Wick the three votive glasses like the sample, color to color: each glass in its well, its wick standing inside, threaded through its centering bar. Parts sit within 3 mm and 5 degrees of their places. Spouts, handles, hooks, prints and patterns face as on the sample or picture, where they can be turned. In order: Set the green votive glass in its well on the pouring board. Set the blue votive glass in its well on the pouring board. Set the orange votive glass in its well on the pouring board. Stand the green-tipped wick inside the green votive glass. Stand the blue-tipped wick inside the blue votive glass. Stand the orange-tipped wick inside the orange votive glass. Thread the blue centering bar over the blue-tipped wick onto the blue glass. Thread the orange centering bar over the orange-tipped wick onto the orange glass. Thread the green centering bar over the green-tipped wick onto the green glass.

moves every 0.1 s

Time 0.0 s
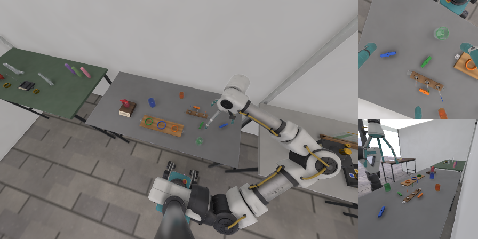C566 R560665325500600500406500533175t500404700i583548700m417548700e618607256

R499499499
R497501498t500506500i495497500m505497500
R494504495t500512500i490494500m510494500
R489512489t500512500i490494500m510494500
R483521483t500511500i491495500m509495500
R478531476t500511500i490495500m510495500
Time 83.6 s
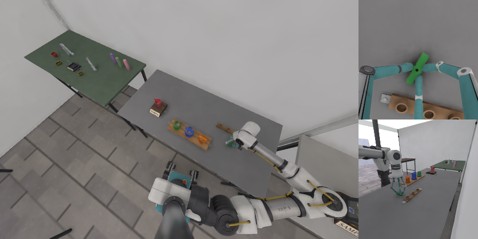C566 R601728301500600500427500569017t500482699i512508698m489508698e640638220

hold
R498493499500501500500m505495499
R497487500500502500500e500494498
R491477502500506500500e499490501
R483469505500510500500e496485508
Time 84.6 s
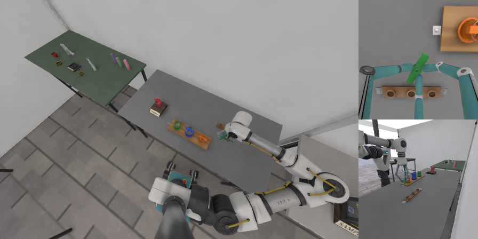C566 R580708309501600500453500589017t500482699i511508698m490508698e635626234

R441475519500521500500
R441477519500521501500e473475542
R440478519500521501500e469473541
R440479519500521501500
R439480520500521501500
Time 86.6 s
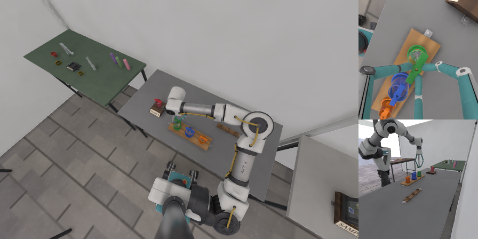C566 R499696336500600500552500585018t500481699i512507699m489507698e573602287

Rm499499500
Rm499499500
Rt500504499i498498499m502497499
Rt500506498i496496498m504496498
R498502500t500507498i495496498m505495498
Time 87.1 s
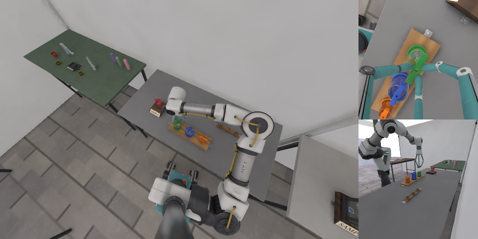C566 R499696337500600500552500585017t500482699i512507698m489507698e574602287

R498507499i496497499m505496499
R499512499499499500500t500507498i495497498m505496498
R499516499e498507505
R499518499t500505499i497497499m503496499
R499519499i499497500m502497499
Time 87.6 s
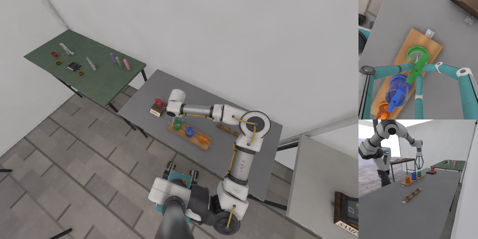C566 R499702337500600499551501586016t500482699i511508698m490508698e573604288

R499519499
R500518499t500504499i499498500m501497499
R499515499t500503499i500499500m500498500
R499511499t500502500i501499500m499498500
R499507500t500501500i500499500m500499500
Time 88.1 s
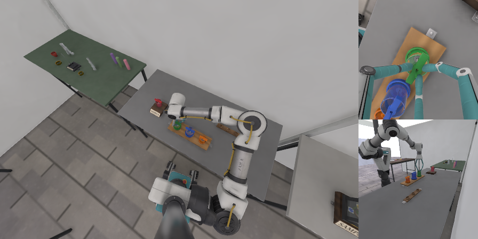C566 R499709337500600499551501586018t500481700i512508699m489508699e573608290

Rt500501500i499500500m501500500
Rt500500499i501500500m500501500
Rt500499500i502501500m498501500
Rt500498500i503501500
R499499499t500497500i503501500m497501500
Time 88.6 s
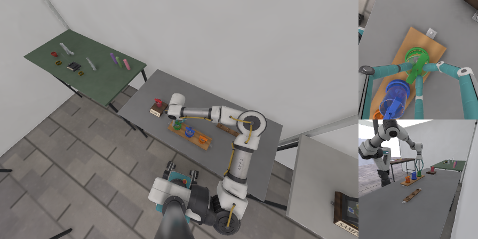C566 R499710337500600499551501586022t500480699i514509699m488509699e573608290

Rt500497500i504502500m495502500
Rt500499500i504502500m495502500
Rm495501500
Ri502500501m497500501
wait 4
R499500499i501500500
hold
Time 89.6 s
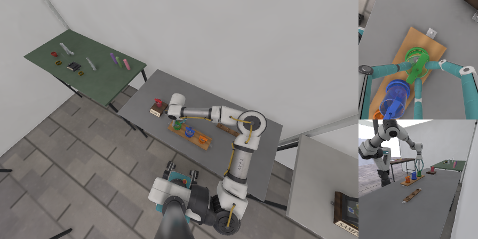C566 R499710337500600500551501586031t500478699i519511700m481511700e573608290

hold
R499495499
R499489499t500497500i503502500m498501500
R499479499t500492500i507504500m493504500
R499469499t500487500i511507500m488507500e499486493
R499458497t500485500i513508500m486508500
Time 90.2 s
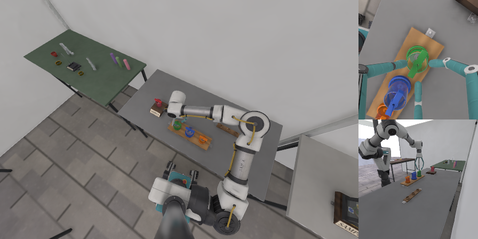C566 R499702336500600500551501586053t500467699i529517700m472516700e574606289

R499451493t500489500
R500451488
R502456486
R502466486
R501475487
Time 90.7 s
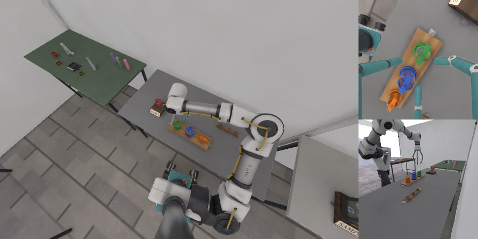C566 R500683332499600500551500586069t500458699i535521700m465520700e576597283

R500484491e501491493
R499491494e500494495
R499496497e500498498
hold
hold
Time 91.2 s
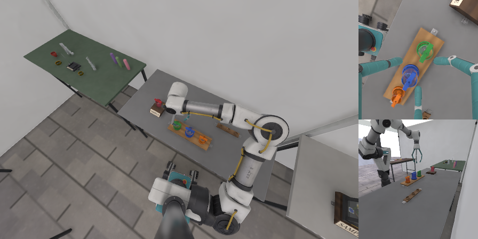C566 R500680329500600500551501586069t500458699i535521700m465520700e576594280

hold
hold
hold
hold
hold
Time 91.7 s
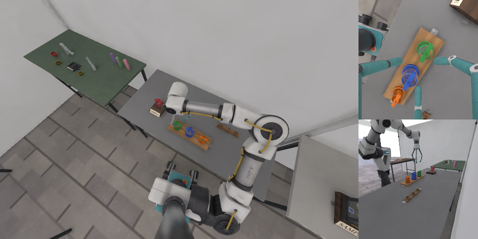C566 R500680330500600500551501586069t500458699i535521700m465520700e576594280

hold
hold
hold
hold
hold
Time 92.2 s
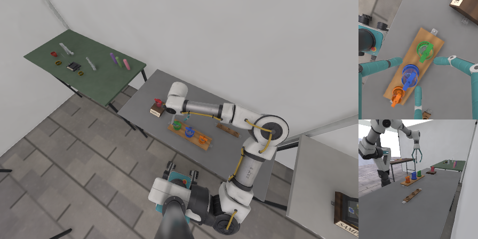C566 R500680330500600500551501586069t500458699i535521700m465520700e576594280

done
